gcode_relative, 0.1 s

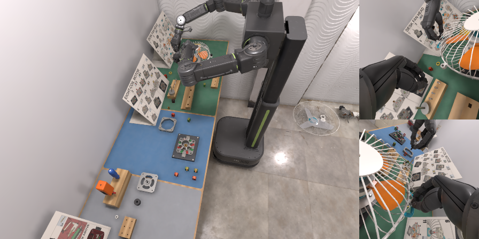R 574 -224 188, 2 6 -100, 27 96 6, 8, tips 11 27 105, 20 47 106, 5 47 105, -9 36 47, -18 35 43. L 511 -42 227, 4 -2 -100, -89 45 -4, 7, tips 13 -29 105, 21 -49 105, 5 -47 105, -9 -36 47, -18 -35 42. Base. Camera 174 1001 1127, 21 -53 -82, -97 -23 -9

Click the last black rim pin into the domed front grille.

T1 G91 G1 X0.0 Y0.0 Z-2.2 A0.0 B0.0 C0.0 S0.0
T2 G91 G1 X0.0 Y0.0 Z0.0 A0.0 B0.0 C0.0 S0.0
